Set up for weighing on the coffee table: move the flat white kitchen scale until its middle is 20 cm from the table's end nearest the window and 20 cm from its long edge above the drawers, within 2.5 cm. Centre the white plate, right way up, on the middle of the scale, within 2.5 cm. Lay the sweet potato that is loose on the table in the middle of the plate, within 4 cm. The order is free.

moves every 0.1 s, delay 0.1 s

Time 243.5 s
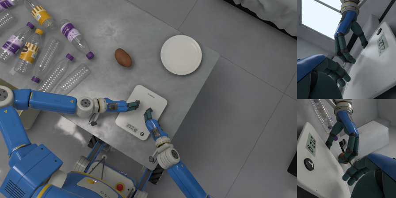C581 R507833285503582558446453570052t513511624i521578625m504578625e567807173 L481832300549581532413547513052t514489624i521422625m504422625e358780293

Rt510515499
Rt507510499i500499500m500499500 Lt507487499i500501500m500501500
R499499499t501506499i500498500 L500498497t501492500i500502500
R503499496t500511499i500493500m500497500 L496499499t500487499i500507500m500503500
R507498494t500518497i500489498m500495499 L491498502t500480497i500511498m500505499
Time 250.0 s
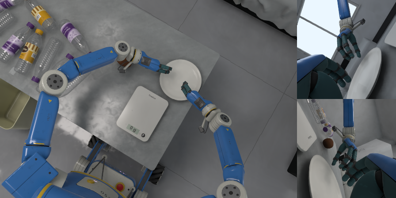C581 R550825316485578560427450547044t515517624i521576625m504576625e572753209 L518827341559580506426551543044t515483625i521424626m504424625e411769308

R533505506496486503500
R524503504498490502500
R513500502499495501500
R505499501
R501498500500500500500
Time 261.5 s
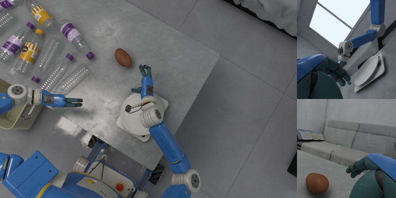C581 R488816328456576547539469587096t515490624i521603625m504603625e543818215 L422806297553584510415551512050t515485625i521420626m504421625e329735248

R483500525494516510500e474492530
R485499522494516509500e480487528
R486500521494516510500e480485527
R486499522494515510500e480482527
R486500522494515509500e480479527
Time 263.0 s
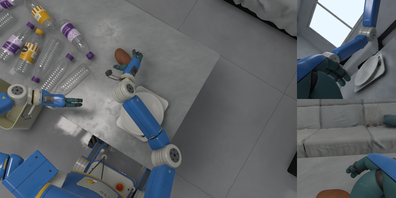C581 R475817349457573553578500563096t515490624i521603625m504603625e521805240 L422806297553584510415551513050t515485625i521420626m504421625e329735248

R494521508i500489500m500488500
R491528510t500511500i500490500m500488500
R491529510t500510500i500489500m500488500
R493524508t500512500i500489500m500488500
R495517506t500511500i500489500
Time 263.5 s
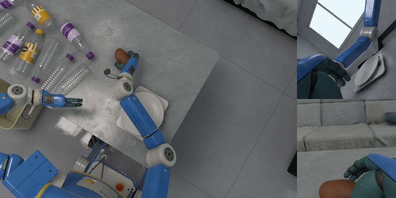C581 R471829353457573553578500563061t515509625i521585626m504585625e516807240 L422806297553584510415551512050t515485625i521420626m504421625e329735248

R497508502t500499500i500497500m501500500
R498505500t500506499i500495499m500499499
Rt500514498i499489499m500496499
Rt501522497i499486499m500493499
Ri499486499
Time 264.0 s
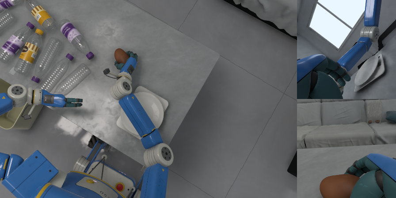C581 R470833355457573553578500563053t515513624i521583625m504580625e513808241 L422806297553584510415551512050t515485625i521420626m504421625e329735248

Rt502523496i500482498m500492499
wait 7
R500497499
R500490499
R500481499
R501472497e506491505
R502471495e509491504
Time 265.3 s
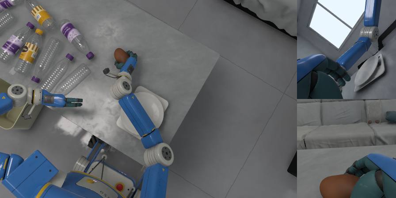C581 R470830355457573553578500563052t515514624i522582625m504579625e513807241 L422806297553584510415551512050t515485625i521420626m504421625e329735248

R503473493
R503477492
R502485494
hold
hold
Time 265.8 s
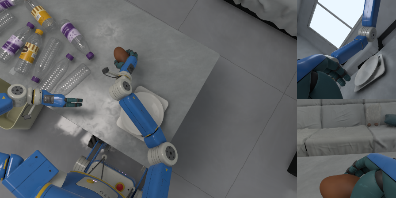C581 R471819352457573553578500563052t515514624i522582625m504579625e517805242 L422806297553584510415551512050t515485625i521420626m504421625e329735248

hold
R504496489500496500500
R509494477500492500500e525507487
R515492465500487500500e541508478
R517492457500483500500e547507472
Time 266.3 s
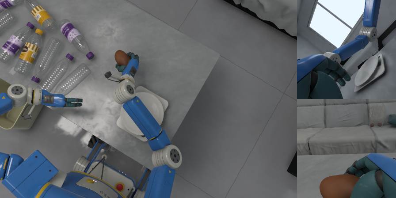C581 R473819348455573551575500566052t515514624i522582625m504579625e522806239 L422806297553584510415552512050t515485625i521420626m504421625e329735248

R518493454500481500500e548507467
R518493454500481500500e545504466
R518493454500481500500t504523496i498483497m501493498e542501465
R518493453500482500500e539498463
R519494450500483501500e538496459
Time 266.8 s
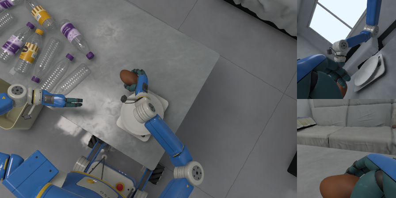C581 R482816323441573533549500587052t515513624i521582625m504579625e544809224 L422806297553584510415552512050t515485625i521420626m504421625e329735248

R520496448500483501500
R520498447500482500500
R520500449500481500500
R517503457499482500500
R513506467499485500500
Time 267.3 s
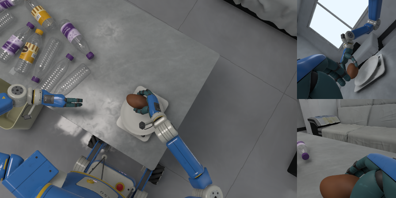C581 R492816298433573514521500598052t516513625i520582625m504578625e562806202 L422806297553584510415552513050t515485625i521420626m504421625e329735248

R508509478500491501500t501523496i500483498
R506512486500496501500
R504513492
R502514496500499500500
R501515498
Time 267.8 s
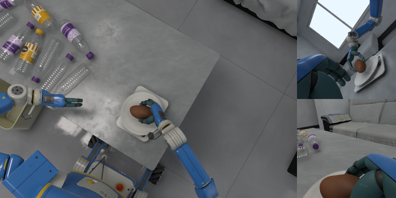C581 R495822289432573506510500600052t515513625i521582625m504578625e567804191 L422806297553584510415551513050t515485625i521420626m504421625e329735248

R500514498
R500508499
R500502499
hold
hold
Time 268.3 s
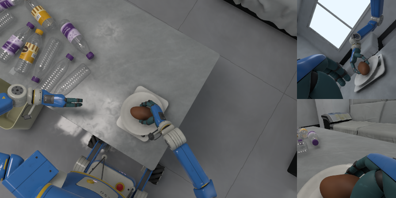C581 R495827289432573506509500600052t515513625i521582625m504578625e566806189 L422806297553584510415551513050t515485625i521420626m504421625e329735248

R500499499t501512499i500492500m500497500
Rt499500500i500499500m500499500
Rt500498500i500502500m500502500
Rt500496500i500504500m500504500
Rt500490500i500510500m500512500
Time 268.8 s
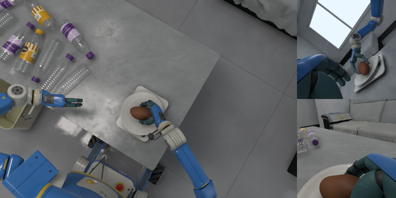C581 R495827289432573506509500600056t515511625i521584625m504580625e566806189 L422806297553584510415551512050t515485625i521420626m504421625e329735248

Rt500481499i500519500m500520500
Rt500485500i500512500m500516500
hold
Rt500499500i500498500
Ri500504498
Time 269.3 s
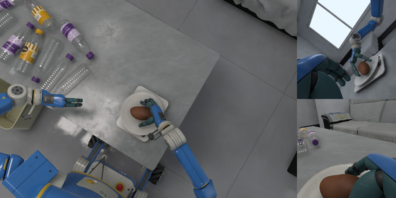C581 R495827289432573506509500600090t515493625i521596627m504599625e566807189 L422806297553584510415551513050t515485625i521420626m504421625e329735248

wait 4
R500498500
hold
hold
R500498499
R503493499
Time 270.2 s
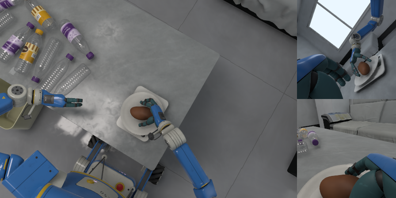C581 R495827289432573506509500600089t515494624i521597627m504599625e566806189 L422806297553584510415551513050t515485625i521420626m504421625e329735248

R507486498
R511477498
R513471498
R516468498
R519469497
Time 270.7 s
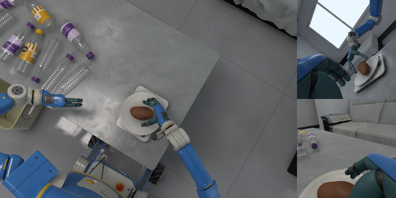C581 R499819288432573506509500600089t515494624i521597627m504599625e568802189 L422806297553584510415551513050t515485625i521420626m504421625e329735248

R524469497
R529468497
R533469497
R535470497
R531476497
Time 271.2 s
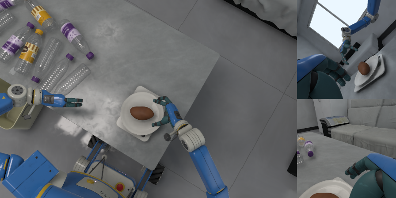C581 R511804287432573506509500600089t515494624i521597627m504599625e574792186 L422806297553584510415551513050t515485625i521420626m504421625e329735248

R524481497
R515488498
hold
hold
hold
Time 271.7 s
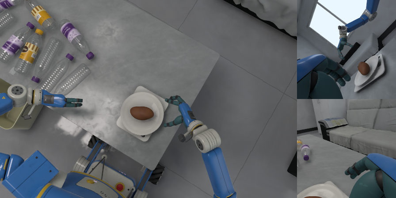C581 R522796287432573506509500600089t515494624i521597627m504599625e576788183 L422806297553584510415551513050t515485625i521420626m504421625e329735248

hold
hold
hold
hold
hold
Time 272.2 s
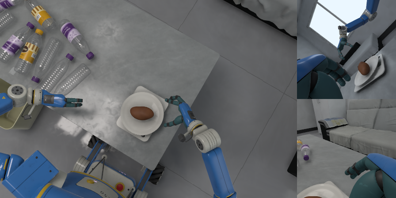C581 R522796287432573506509500600089t515494624i521597627m504599625e575788183 L422806297553584510415551513050t515485625i521420626m504421625e329735248

hold
hold
hold
hold
hold
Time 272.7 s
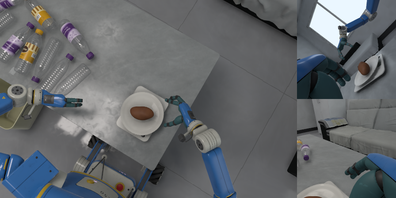C581 R522796287432573506509500600089t515494624i521597627m504599625e575788183 L422806297553584510415551513050t515485625i521420626m504421625e329735248

done
